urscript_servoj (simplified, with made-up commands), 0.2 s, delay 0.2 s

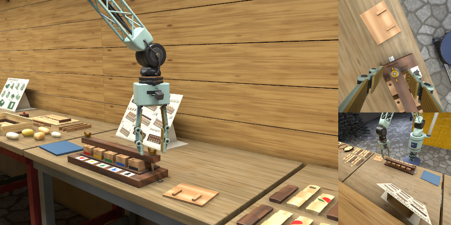R joints 15 43 94 0 43 106, 828 -216 968, 0 0 -100, -86 51 0, 72. Torso joints 145. Base. Camera -4 -1063 1306, 73 66 -17, 67 -74 -1
servoj([0.2619, 0.7466, 1.6454, -0.0061, 0.7522, 1.8456])
rq_move(151)
set_torso([0.145])
set_base([0.000, 0.000, 0.0000])

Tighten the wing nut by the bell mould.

servoj([0.2620, 0.6916, 1.6140, -0.0056, 0.8389, 1.8449])
set_base([0.000, 0.000, -0.0001])
